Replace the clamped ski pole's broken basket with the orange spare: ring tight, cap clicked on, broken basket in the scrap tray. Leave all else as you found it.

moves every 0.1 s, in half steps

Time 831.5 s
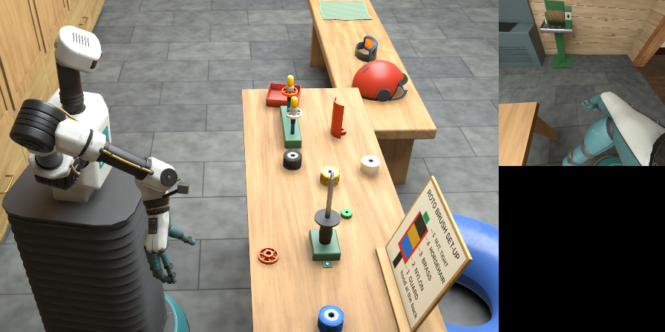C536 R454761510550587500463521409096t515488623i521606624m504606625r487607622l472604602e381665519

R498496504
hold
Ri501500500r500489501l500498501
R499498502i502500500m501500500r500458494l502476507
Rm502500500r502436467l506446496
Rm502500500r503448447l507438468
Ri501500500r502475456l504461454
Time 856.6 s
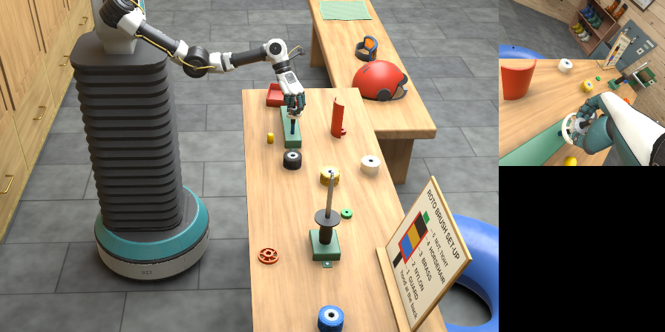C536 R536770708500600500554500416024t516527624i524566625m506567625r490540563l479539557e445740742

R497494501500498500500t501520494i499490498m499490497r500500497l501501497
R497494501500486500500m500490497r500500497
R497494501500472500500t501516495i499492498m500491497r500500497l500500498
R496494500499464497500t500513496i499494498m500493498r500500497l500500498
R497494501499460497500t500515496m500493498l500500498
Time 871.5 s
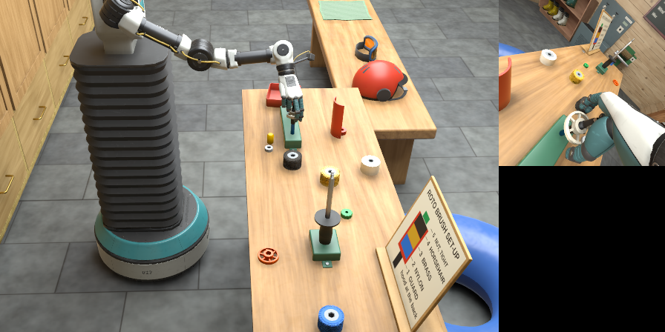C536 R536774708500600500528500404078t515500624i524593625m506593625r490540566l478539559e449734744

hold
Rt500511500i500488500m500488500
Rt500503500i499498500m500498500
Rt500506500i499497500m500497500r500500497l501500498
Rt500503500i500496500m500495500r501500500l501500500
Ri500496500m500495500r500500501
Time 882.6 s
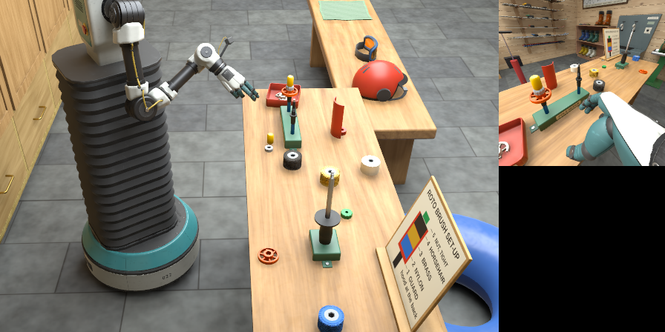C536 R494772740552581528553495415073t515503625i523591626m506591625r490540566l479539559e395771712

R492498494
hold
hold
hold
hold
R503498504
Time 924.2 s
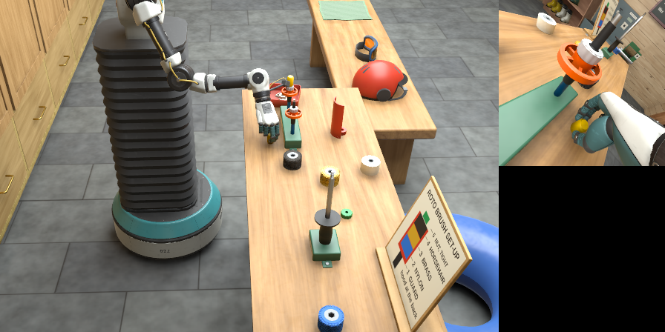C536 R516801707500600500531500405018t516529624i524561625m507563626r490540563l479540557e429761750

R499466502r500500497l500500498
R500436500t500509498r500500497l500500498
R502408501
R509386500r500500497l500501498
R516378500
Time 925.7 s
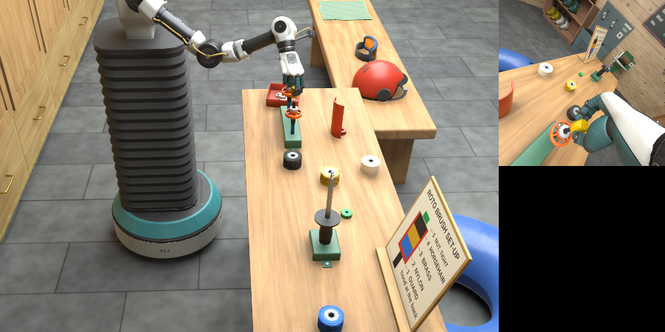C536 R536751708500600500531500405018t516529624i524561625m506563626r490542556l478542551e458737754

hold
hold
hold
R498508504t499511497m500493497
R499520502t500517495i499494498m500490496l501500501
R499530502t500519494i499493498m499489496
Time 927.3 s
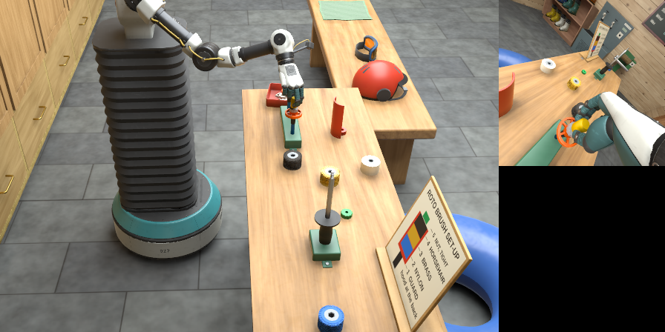C536 R536763708502600498531498405015t516530624i524559624m507562624r490543556l478542551e455742754

hold
hold
R496522503t502523492i498491497m499488496
R496504503t501522493i498492497
R498494504t501520494i498493498m499489497
R495488504t501519494
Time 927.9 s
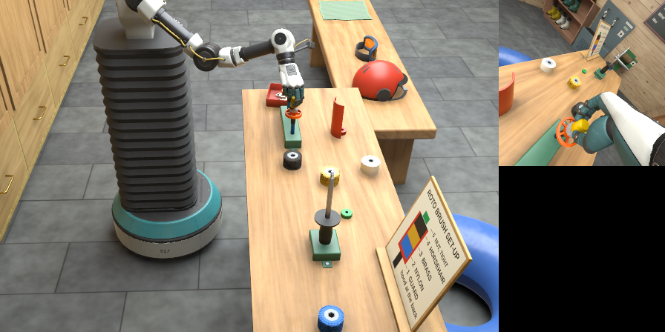C536 R536762708500600500531500405016t516530624i524559624m507562625r490543556l478542551e455741754

R495488504m499490496
Rt501519495i499493498m499490496
Rt500513497i499496499m499492497
hold
Rt501515495i498494497m500491496
Rt500508498i499497499m500495498
R496492503500498500500t500500499i501500500m500499500
Rt500498500i501502500m500502500
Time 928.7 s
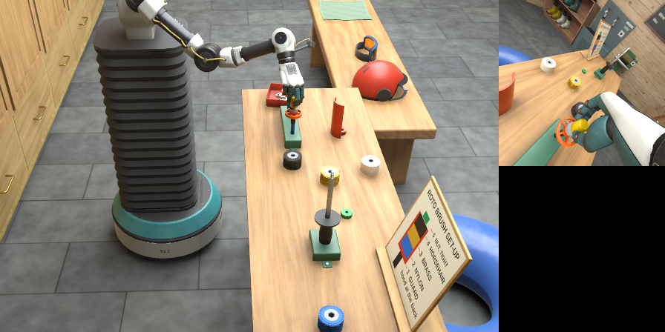C536 R536762708500600500531500405018t516529624i524561625m506563626r490543556l478542551e455741754

R496492503500500500500t500496500i500504500m500504500
Rt500490500i500511500m500510499r500499502l500499501
R498496504500502500500t499479500i499523500m500521499r500498506l501498505
R498490504t499479500i500524500m500522499r500499504l500499504
R499476502r500497504l501498504
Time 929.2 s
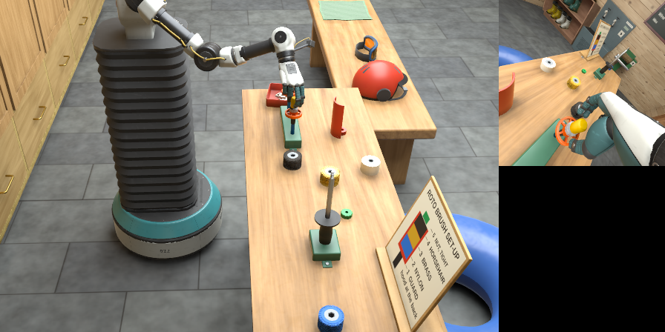C536 R536761708500600500531500405057t515511625i524583626m507583626r490542561l478540554e456741754

R497460501i500507500r500498504l501499504
R497452501r500499505l501499504
R495446504501500494500
R491438509502502483500l500500502
R480432521505504473500
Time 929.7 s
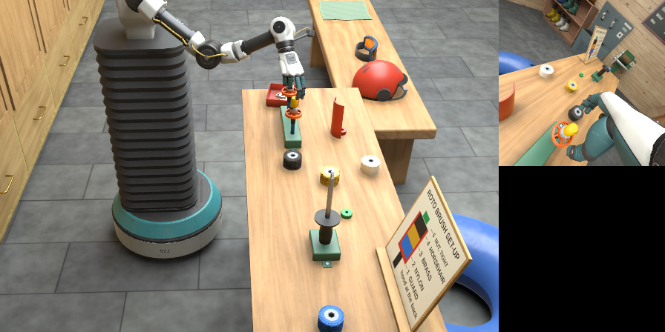C536 R536750709504600501531499405071t515504624i524590626m507590625r490540566l479539559e457738753

R466434538505504469500
R454444557507504465500
R446458571506504463500
R442470578508504464500
R442480583508504464500
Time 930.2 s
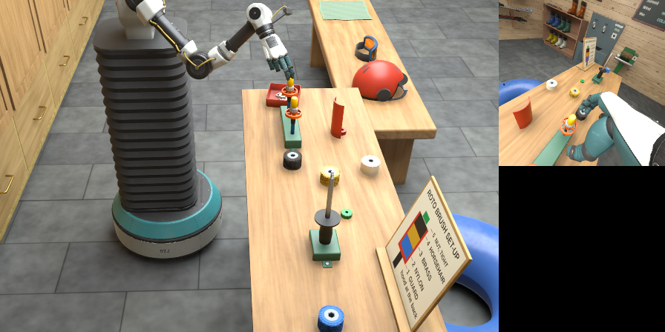C536 R528738720531595504527496404071t515504624i524590626m507590625r490540566l478539560e447750752

R442486583508504464500
R442492583508504464500
R449496570505504469500
R461498552505504478500
R478498533503502486500
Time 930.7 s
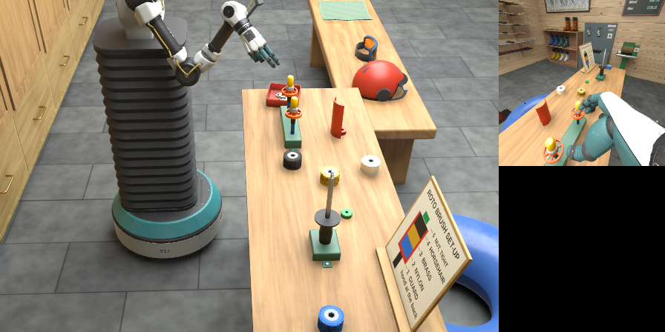C536 R515735739558581508521494402071t515504624i524590626m507590625r490540566l478539560e434763765

R489498517
R495498509
R498496504501500498500
hold
hold
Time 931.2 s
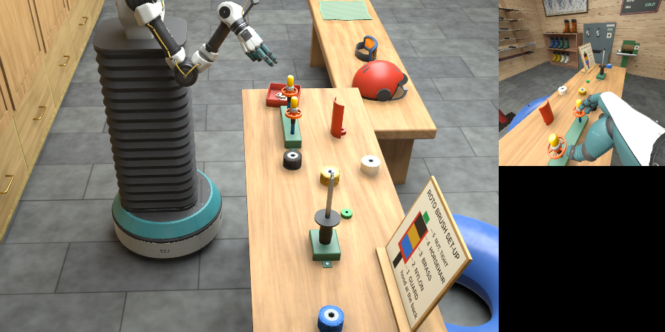C536 R513735741561579509521495402071t515504624i524590626m507590625r490540566l478539560e432764767

hold
hold
R498498504
hold
R500498504
R500498504
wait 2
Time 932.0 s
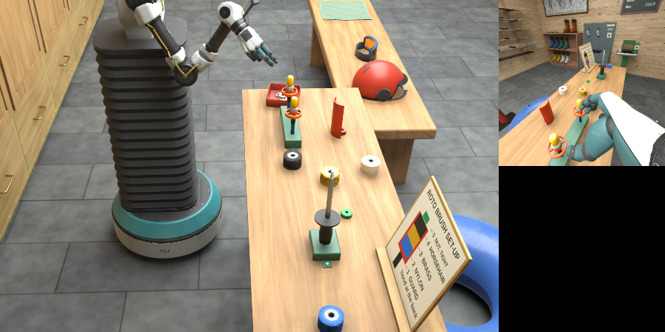C536 R514736741561579509521495402071t515504624i524590626m507590625r490540566l478539560e432764768

hold
hold
hold
hold
hold
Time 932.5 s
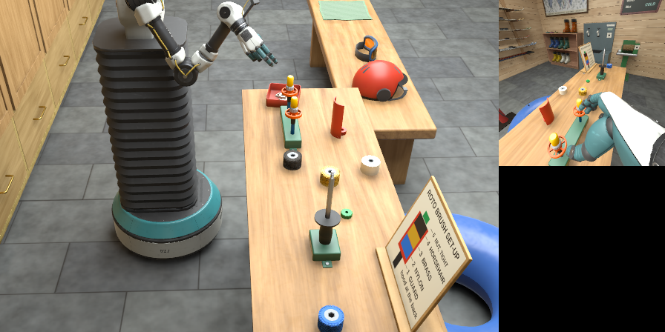C536 R514736741561579509521495402071t515504624i524590626m507590625r490540566l478539560e432764768

hold
hold
hold
hold
hold
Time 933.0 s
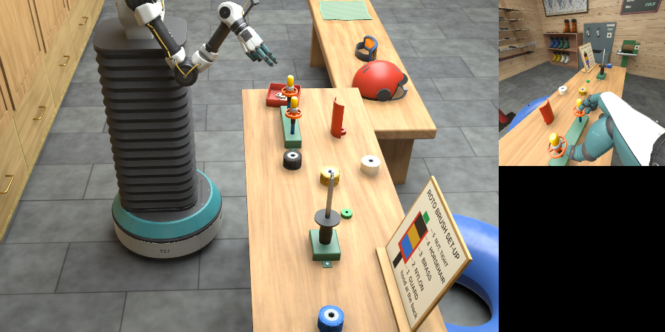C536 R514736741561579509521495402071t515504624i524590626m507590625r490540566l478539560e432764768

done
